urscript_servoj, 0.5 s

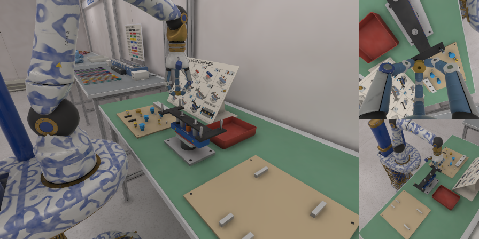R joints 22 12 32 101 -7 68 -109, 471 38 1051, 0 0 -100, -50 86 0, 24, tips 0 -20 147, 18 10 146, -16 9 147. Torso joints 505. Base. Camera 92 -544 1269, 49 75 -44, 83 -56 -1
servoj([0.3876, 0.2134, 0.5534, 1.7659, -0.1187, 1.1932, -1.8979])
rq_move(213)
set_thumb([0.000, -0.020, 0.147])
set_index([0.018, 0.010, 0.146])
set_middle([-0.016, 0.009, 0.147])
set_torso([0.505])
set_base([0.000, 0.000, 0.0000])

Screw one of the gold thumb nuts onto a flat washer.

servoj([0.6286, 0.1771, 0.4619, 1.8124, -0.0859, 1.1745, -2.4753])
rq_move(239)
set_thumb([0.000, -0.010, 0.142])
set_index([0.006, 0.004, 0.140])
set_middle([-0.003, 0.001, 0.140])
